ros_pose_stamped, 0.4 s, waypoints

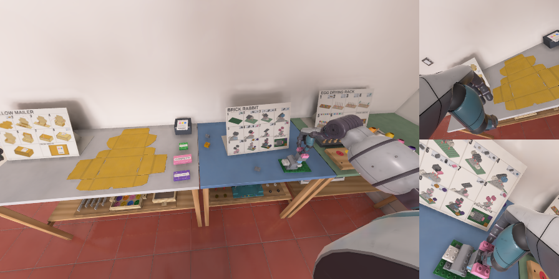R 521 -686 129, -7 1 -100, 94 -34 -7, 11, tips 21 36 153, 23 81 155, 9 54 90. L 590 478 394, 1 0 -100, -100 0 -1, 36, tips 21 -30 154, 30 -86 154, 5 -87 154. Base. Camera 169 -27 712, 69 -23 -69, -32 -95 0
right_pose: {position: {x: 0.5209, y: -0.6860, z: 0.1289}, orientation: {x: -0.819, y: -0.573, z: 0.026, w: 0.027}}
right_gripper: {position: 0.0109}
right_thumb: {thumb_x: 0.0209, thumb_y: 0.0362, thumb_z: 0.1532}
right_index: {index_x: 0.0232, index_y: 0.0807, index_z: 0.1552}
right_middle: {middle_x: 0.0087, middle_y: 0.0543, middle_z: 0.0896}
left_pose: {position: {x: 0.5895, y: 0.4780, z: 0.3939}, orientation: {x: -0.708, y: 0.706, z: -0.004, w: 0.003}}
left_gripper: {position: 0.0357}
left_thumb: {thumb_x: 0.0207, thumb_y: -0.0302, thumb_z: 0.1536}
left_index: {index_x: 0.0299, index_y: -0.0860, index_z: 0.1543}
left_middle: {middle_x: 0.0054, middle_y: -0.0866, middle_z: 0.1542}
base: {forward: 0.0000, left: 0.0000, turn_left: 0.000}

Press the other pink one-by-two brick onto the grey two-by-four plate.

right_pose: {position: {x: 0.5207, y: -0.6857, z: 0.1199}, orientation: {x: -0.819, y: -0.572, z: 0.028, w: 0.029}}
right_gripper: {position: 0.0116}
right_thumb: {thumb_x: 0.0214, thumb_y: 0.0354, thumb_z: 0.1530}
right_index: {index_x: 0.0229, index_y: 0.0802, index_z: 0.1546}
right_middle: {middle_x: 0.0087, middle_y: 0.0543, middle_z: 0.0922}
left_pose: {position: {x: 0.5889, y: 0.4779, z: 0.3938}, orientation: {x: -0.708, y: 0.706, z: -0.004, w: 0.002}}
left_thumb: {thumb_x: 0.0208, thumb_y: -0.0302, thumb_z: 0.1537}
left_index: {index_x: 0.0299, index_y: -0.0868, index_z: 0.1543}
